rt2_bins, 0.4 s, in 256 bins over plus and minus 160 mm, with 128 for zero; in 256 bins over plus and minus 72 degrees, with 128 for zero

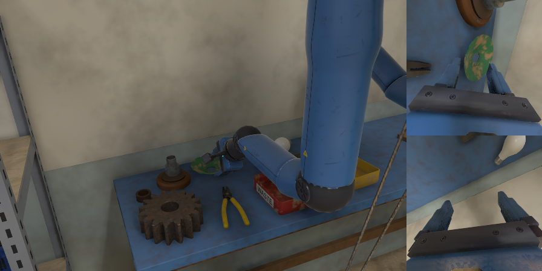R 614 -216 211, 42 0 -91, 24 96 11, 94. L 564 231 63, 75 11 -65, 66 -11 74, 56. Base. Camera -358 586 595, 87 -30 -40, -35 -93 -7

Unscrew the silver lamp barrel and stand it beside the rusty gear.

0 128 128 128 128 128 128 0 147 168 151 143 166 99 91 128 128 128
